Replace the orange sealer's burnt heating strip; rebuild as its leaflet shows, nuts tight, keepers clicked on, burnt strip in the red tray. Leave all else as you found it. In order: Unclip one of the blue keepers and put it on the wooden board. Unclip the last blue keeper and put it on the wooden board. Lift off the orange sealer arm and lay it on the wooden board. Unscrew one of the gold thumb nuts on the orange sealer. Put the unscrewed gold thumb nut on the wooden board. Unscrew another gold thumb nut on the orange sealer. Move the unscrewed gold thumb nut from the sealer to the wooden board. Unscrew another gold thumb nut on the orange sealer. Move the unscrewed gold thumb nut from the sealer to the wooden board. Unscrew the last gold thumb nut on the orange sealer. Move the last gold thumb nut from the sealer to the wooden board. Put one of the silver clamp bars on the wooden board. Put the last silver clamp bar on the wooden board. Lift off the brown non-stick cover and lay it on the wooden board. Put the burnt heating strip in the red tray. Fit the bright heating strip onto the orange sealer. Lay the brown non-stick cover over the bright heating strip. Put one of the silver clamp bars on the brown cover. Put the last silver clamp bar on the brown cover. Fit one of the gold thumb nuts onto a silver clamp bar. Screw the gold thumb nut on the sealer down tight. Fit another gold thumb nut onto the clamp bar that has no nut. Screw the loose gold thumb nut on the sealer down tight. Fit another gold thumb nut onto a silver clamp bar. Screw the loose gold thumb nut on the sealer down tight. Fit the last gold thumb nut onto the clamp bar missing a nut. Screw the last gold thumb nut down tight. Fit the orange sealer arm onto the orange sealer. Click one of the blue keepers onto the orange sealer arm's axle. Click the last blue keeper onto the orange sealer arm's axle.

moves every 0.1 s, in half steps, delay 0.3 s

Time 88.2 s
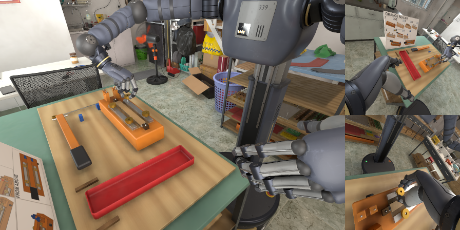C533 R452581418500600500599500485019t515529624i524564625m506564625r490543556l478542551e460513485 L538546304481557580592482535096t515512623i521394624m504394625r487393622l472396602e626549319

R499494503
R498488505498504501500
R499488510498524501500
R499492514500546500500
R498496522500566500500e514492572
R496496527500578500500e522490588
R496498530499584498500t502510498i499495499m500496499e530492593
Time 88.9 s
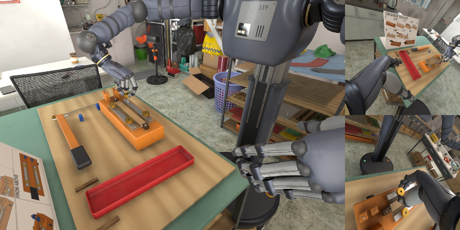C533 R452579419500600500596500473019t515529624i524564625m506564625r490543556l478542551e461512492 L538546304481557580592482535096t515512623i521394624m504394625r487393622l472396602e626549319

R496500530497586499500t502511497i499494499e534488593
R495498528498586501500t502512496i499493498m500495498
R495498528500584500500
R496498527500582500500t501511497
